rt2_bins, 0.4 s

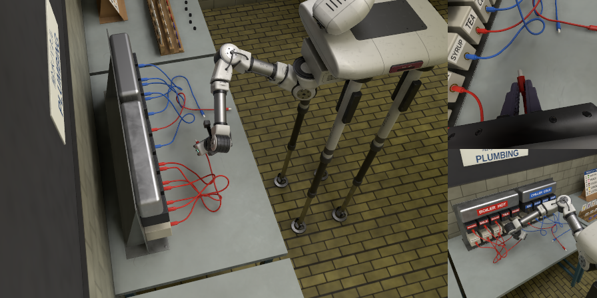R 719 94 129, 23 -60 -77, -93 -36 0, 12. Base. Camera 936 1148 1640, -17 -55 -82, -97 25 3

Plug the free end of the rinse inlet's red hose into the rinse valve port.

0 158 111 161 125 127 223 254 128 128 128
